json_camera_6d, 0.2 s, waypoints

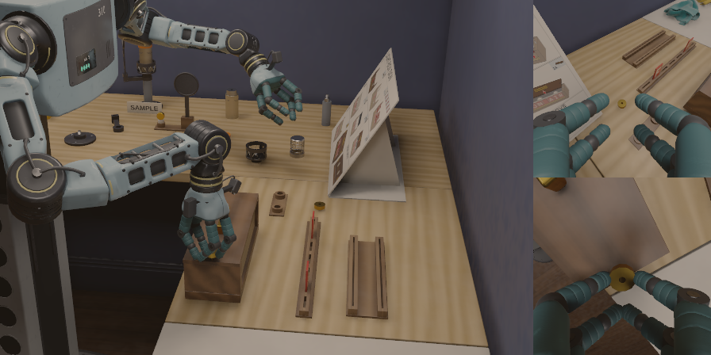R -115 141 1470, -4 92 38, 78 27 -56, 20, tips 19 -18 130, 19 19 131, -19 6 127, -19 -6 127. L 52 -154 1875, 51 80 -31, -78 27 -57, 25, tips 18 20 131, 19 -21 131, -19 -20 131, -19 20 131. Base. Camera 895, 1 -90 -44
{"right": {"position": [-0.115, 0.141, 1.470], "rotation": [0.619, -0.275, 0.735, 0.784, 0.267, -0.561], "gripper": 0.020, "thumb": [0.019, -0.018, 0.130], "index": [0.019, 0.019, 0.131], "middle": [-0.019, 0.006, 0.127], "ring": [-0.019, -0.006, 0.127]}, "left": {"position": [0.052, -0.154, 1.875], "rotation": [0.372, -0.530, -0.762, -0.778, 0.271, -0.567], "gripper": 0.025, "thumb": [0.018, 0.020, 0.131], "index": [0.019, -0.021, 0.131], "middle": [-0.019, -0.020, 0.131], "ring": [-0.019, 0.020, 0.131]}, "base": [0.000, 0.000, 0.000]}

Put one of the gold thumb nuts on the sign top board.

{"right": {"position": [-0.115, 0.143, 1.471], "rotation": [0.620, -0.275, 0.735, 0.784, 0.267, -0.561], "gripper": 0.005, "thumb": [0.019, -0.005, 0.125], "index": [0.019, -0.003, 0.122], "middle": [-0.019, -0.002, 0.123], "ring": [-0.019, 0.003, 0.123]}, "left": {"position": [0.052, -0.154, 1.875], "rotation": [0.373, -0.530, -0.762, -0.778, 0.269, -0.568], "gripper": 0.025, "thumb": [0.018, 0.021, 0.131], "index": [0.019, -0.020, 0.131], "middle": [-0.019, -0.021, 0.131], "ring": [-0.019, 0.021, 0.132]}, "base": [0.000, 0.000, 0.000]}
